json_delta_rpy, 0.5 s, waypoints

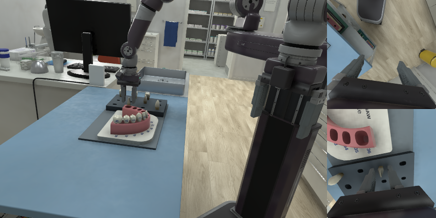R 428 -442 61, -1 1 -100, 74 -67 -1, 36. L 418 229 250, 0 0 -100, 0 100 0, 94. Base. Camera 873 443 439, -54 -75 -39, -82 56 8

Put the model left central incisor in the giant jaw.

{"right": {"position": {"x": -0.1, "y": 0.4, "z": -0.6}, "rotation": {"roll": -0.5, "pitch": 0.1, "yaw": 0.0}, "grip": 0.00}, "left": {"position": {"x": 0.1, "y": 0.3, "z": 0.1}, "rotation": {"roll": 0.0, "pitch": -0.1, "yaw": 0.0}}}
